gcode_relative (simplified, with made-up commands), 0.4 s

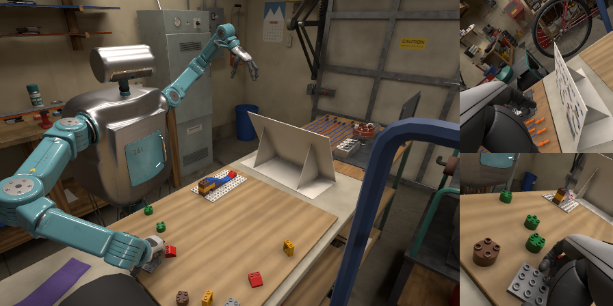R 435 -331 11, -26 0 -97, 1 100 0, 34, tips 16 13 109, 16 80 110, 6 44 75. L 346 478 408, 1 0 -100, -100 0 -1, 96, tips 15 12 123, 21 -106 124, 4 -106 125. Base. Camera 909 -708 657, -42 79 -45, 88 47 1

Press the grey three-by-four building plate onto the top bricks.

T1 G91 G1 X0.1 Y-0.6 Z-1.0 A0.1 B-0.1 C0.0 S24.4
T1 M100 (thumb) 0.5 7.0 -2.7
T1 M100 (index) 1.5 -6.1 -3.0
